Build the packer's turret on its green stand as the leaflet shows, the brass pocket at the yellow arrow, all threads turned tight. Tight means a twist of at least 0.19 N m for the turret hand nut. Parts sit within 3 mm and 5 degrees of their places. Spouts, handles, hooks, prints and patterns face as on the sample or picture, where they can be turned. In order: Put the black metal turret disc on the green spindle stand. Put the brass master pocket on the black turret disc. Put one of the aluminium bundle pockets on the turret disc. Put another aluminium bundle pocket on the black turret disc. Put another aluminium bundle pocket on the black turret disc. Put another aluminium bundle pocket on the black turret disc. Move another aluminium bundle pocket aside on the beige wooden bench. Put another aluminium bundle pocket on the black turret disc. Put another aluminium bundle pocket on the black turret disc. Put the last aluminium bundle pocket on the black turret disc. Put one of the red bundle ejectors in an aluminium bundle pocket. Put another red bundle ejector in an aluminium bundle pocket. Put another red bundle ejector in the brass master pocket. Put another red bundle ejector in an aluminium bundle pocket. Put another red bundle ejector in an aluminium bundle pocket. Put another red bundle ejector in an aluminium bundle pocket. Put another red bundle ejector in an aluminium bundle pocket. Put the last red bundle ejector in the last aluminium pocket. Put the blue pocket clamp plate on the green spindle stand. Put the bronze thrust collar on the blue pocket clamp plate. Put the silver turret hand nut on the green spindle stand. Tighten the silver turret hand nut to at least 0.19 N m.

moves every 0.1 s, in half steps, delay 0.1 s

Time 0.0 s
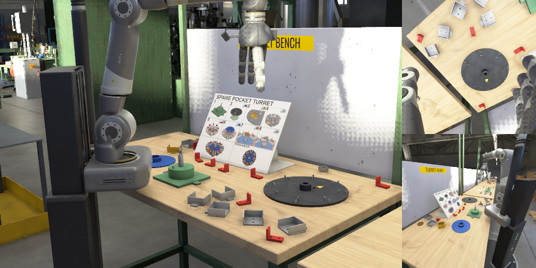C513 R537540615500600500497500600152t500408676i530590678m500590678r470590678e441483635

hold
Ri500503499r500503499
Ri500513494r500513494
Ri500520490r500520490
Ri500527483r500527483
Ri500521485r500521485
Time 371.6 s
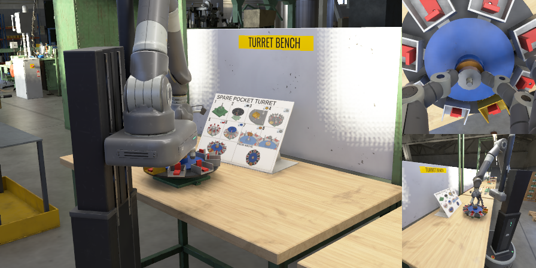C513 R475611689500600500514500401033t500471676i530595676m500528678r470595676e463460636

R495492497t500497500m500502500
R496488498t500496500m500503500
R498472499t500492499i500514493m500506499r500514493
R500454500t500494500i500517491m500505500r500520489
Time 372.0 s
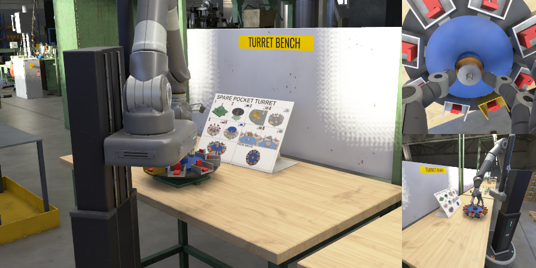C513 R475609689500600500514500401041t500467676i530595676m500532679r470595676e463459634

R501438498i500517490m500503500r500520488
R501432498i500516489r500515489
R500436500i500513490r500510492
R500448500i500509493r500507494
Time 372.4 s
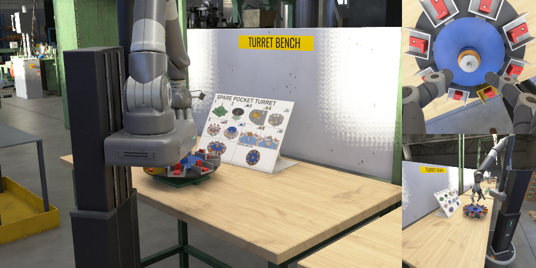C513 R475596688500600500514500401050t500463676i530618663m500536678r470619662e461454624

R500470500
Ri500502498
Rr500501499
Ri500501499
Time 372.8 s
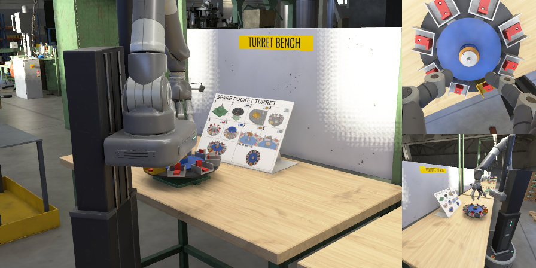C513 R475590688500600500514500401050t500463676i530623658m500536678r470624658e461452618

Ri500504496
Ri500504496
R500504500500494500500t500502499i500502498m500496499
R500512500500484500500t500506499i500499500m500490498r500496503
R500518500500478500500t500503499i500503498m500496499r500500501
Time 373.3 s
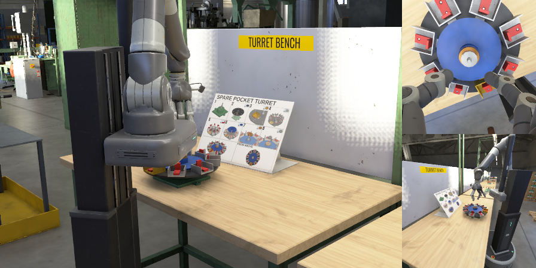C513 R475591688500600500518500402047t500464676i530621660m500534678r470624657e461452619

R500520500500476500500t500500501i500505496m500502501r500502499
R500522500500474500500t500498501i500505496
R500526500500470500500i500503497
R500528500500468500500m500501500
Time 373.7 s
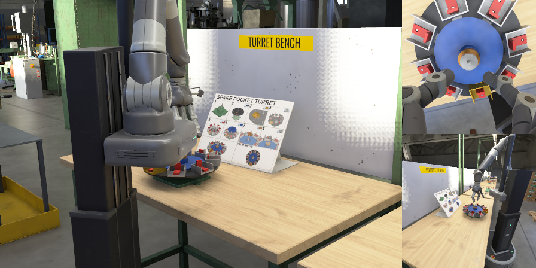C513 R475596688500600500537500407045t500465676i530624658m500533678r470625657e462454622

R500528500500468500500i500502498
R500526500500468500500
R498524499502468501500
R499524497502470501500
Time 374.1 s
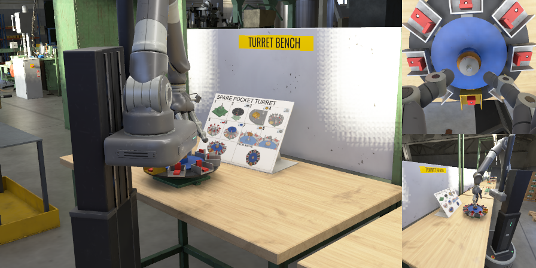C513 R475602689500600500559500419046t500464676i530623659m500533678r470625657e464456627

R501524498500472500500
R500526500500474500500
R500532500500478500500
R500530500500486500500
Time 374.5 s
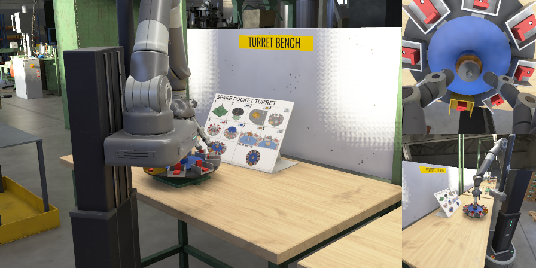C513 R475608688500600500574500433046t500464676i530623659m500533678r470625657e466458631

R500520500500494500500
R500508500
hold
hold
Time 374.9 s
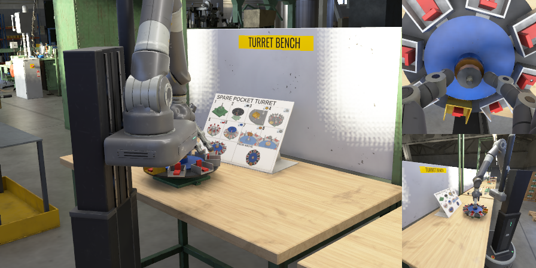C513 R475612689500600500578500437046t500464676i530623659m500533678r470625657e467460635

hold
Rt500505500i500502498m500495500
hold
Rt500505500m500495500
Rt500505500m500499500
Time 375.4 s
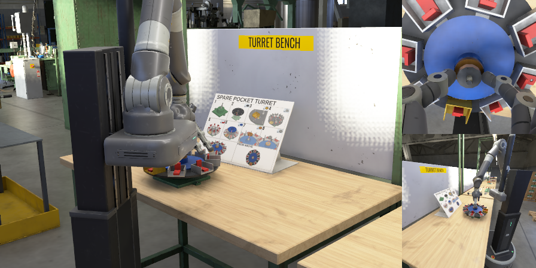C513 R475611688500600500577500437039t500468676i530622659m500530678r470625657e467460635

Rt500501500m500498500
Rt500510497i500501499m500484495r500497503
Rt500519493i500497502m500470488r500493506
Rt500526490i500493505m500461482r500493506
R500500500t500525490i500493506m500462483r500492506
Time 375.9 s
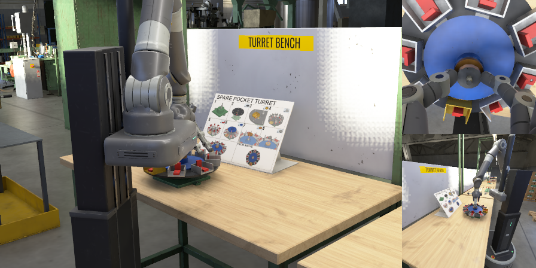C513 R475612688500600500577500437034t500471676i530618663m500528678r470621661e467460635

Rt500525490i500495503m500462483r500492506
Ri500498502r500492506
Ri500496502r500492505
R501498498500504500500i500493504r500492505
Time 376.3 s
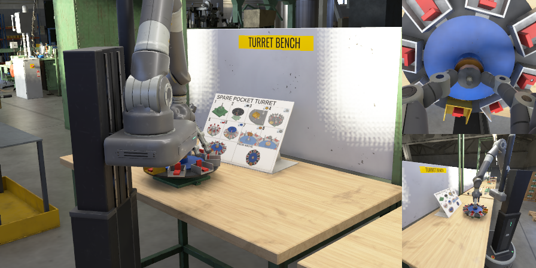C513 R475612688500600500577500437033t500471675i530610669m500527677r470611668e467460635

R501498498500514500500i500493504r500492505
R500500500500520500500i500493504r500492504
R500500500500522500500
R500498500500524500500i500495502r500496502
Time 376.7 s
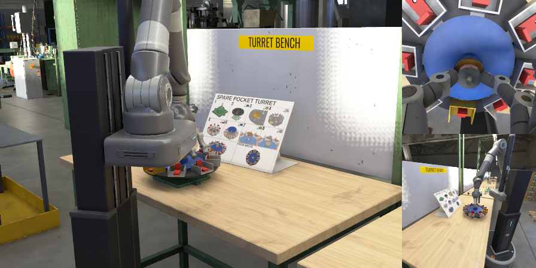C513 R475612688500600499570500428032t500472675i530602673m500527677r470601674e467460635

R498498499500524500500t500524491r500495502
R498498499502516501500i500497501
R500498500502508501500i500497501
hold
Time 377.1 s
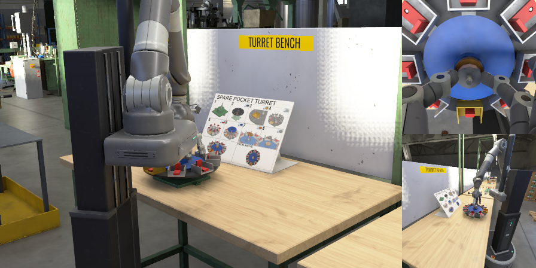C513 R475612688500600500559500419030t500472675i530597675m500526677r470595676e466460635

hold
R500500500500506500500
R500500500500512500500
R500498500500516500500
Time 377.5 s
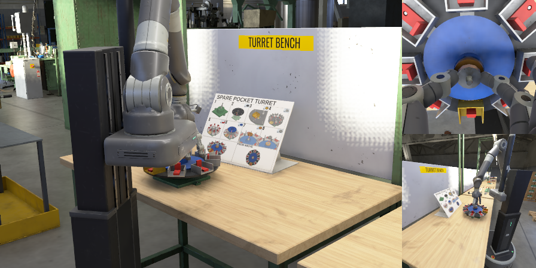C513 R475612688500600500556500417030t500472675i530595676m500526677r470595676e465460635

R500498500500516500500
R500500500500516500500
R498500499500516500500
R498500499500512500500
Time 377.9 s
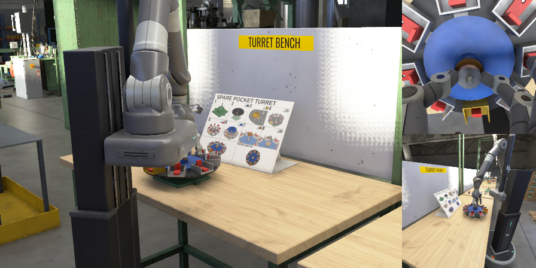C513 R475612689500600500547500412030t500472675i530595676m500526677r470595676e464460636

R500500500500508500500
R500500500500500500500
hold
hold
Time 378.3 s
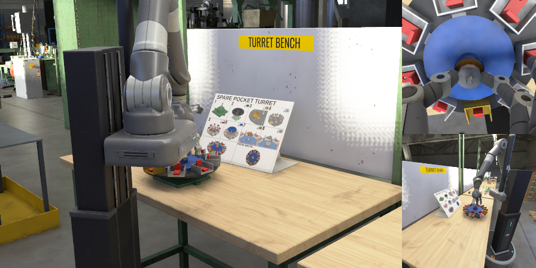C513 R475612688500600499545499411030t500472675i530595676m500526677r470595676e464460636

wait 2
R500498500t500521492m500467486
Rt500510497m500484495
R500496500t500499500m500500501
Rt500498500m500501500
R500492500t500497500m500502500
R498486499t500497500m500503499
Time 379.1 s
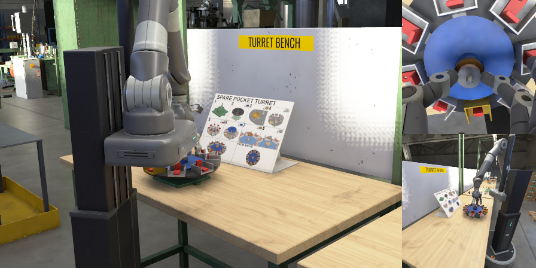C513 R475611689500600499545499411034t500470675i530595676m500528678r470595676e464460635

R498472499t500494500i500511494m500506499r500511494
R501454498t500494500i500517491m500506500r500517491
R501440498i500517490r500517490
R500432500i500515490r500515490
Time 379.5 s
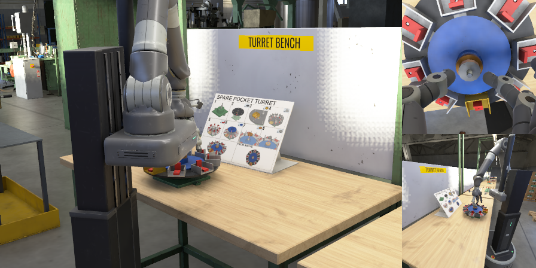C513 R475605688500600500544500410045t500465675i530604671m500533677r470604671e463457630

R500436500i500513491r500513490e502482450
R500448500i500510493r500510492
R502470501i500506495r500506495
hold
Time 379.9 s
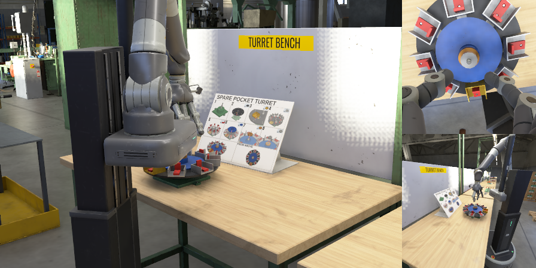C513 R475592688500600500544500410049t500463675i530622659m500535678r470621660e462453619

Ri500502498r500502499
hold
hold
hold
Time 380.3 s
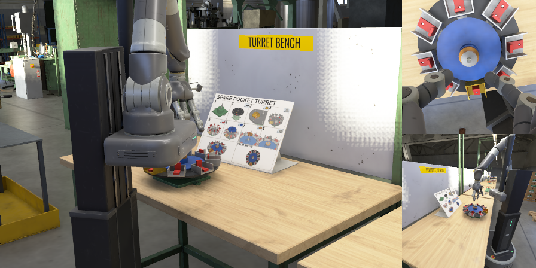C513 R475590688500600500544500410049t500463675i530622659m500535678r470625657e462452619

hold
hold
hold
hold
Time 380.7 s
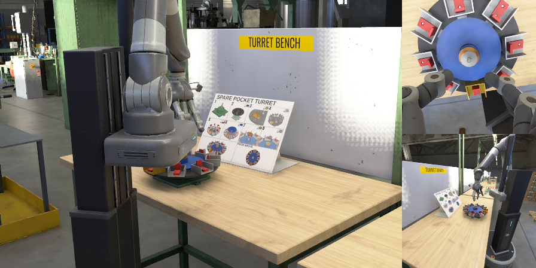C513 R475590688500600500544500410049t500463675i530622659m500535678r470625657e462452619

hold
hold
hold
hold
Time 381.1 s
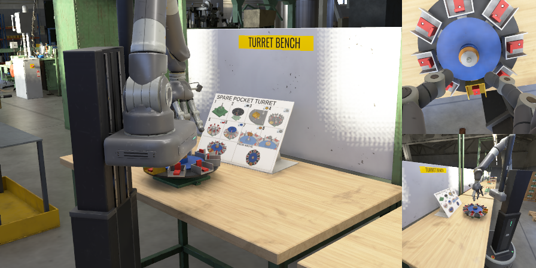C513 R475590688500600500544500410049t500463675i530622659m500535678r470625657e462452619

done
